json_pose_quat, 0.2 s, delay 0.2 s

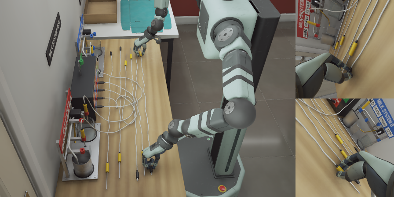R 371 -368 13, -1 -2 -100, 100 6 -1, 10, tips 13 27 105, 21 49 106, 5 49 106, -8 34 55. L 369 408 13, 2 33 -94, -100 0 -2, 3, tips 12 -28 105, 13 -49 106, 6 -37 62, -8 -34 55. Base. Camera 437 1113 1039, -6 -73 -68, -100 7 1
{"right": {"position": [0.371, -0.368, 0.013], "rotation": [0.006, 0.686, 0.728, -0.010], "gripper": 0.010, "thumb": [0.013, 0.027, 0.105], "index": [0.021, 0.049, 0.106], "middle": [0.005, 0.049, 0.106], "ring": [-0.008, 0.034, 0.055]}, "left": {"position": [0.369, 0.408, 0.013], "rotation": [0.126, -0.697, 0.697, 0.112], "gripper": 0.003, "thumb": [0.012, -0.028, 0.105], "index": [0.013, -0.049, 0.106], "middle": [0.006, -0.037, 0.062], "ring": [-0.008, -0.034, 0.055]}, "base": [0.000, 0.000, 0.000]}

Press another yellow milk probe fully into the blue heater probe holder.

{"right": {"position": [0.370, -0.369, 0.011], "rotation": [0.006, 0.685, 0.728, -0.012], "gripper": 0.000, "thumb": [0.015, 0.050, 0.096], "index": [0.018, 0.040, 0.102], "middle": [0.005, 0.041, 0.101], "ring": [-0.008, 0.034, 0.052]}, "left": {"position": [0.368, 0.408, 0.012], "rotation": [0.124, -0.697, 0.697, 0.113], "gripper": 0.000, "thumb": [0.014, -0.047, 0.097], "index": [0.016, -0.031, 0.097], "middle": [0.006, -0.037, 0.059], "ring": [-0.008, -0.034, 0.052]}}
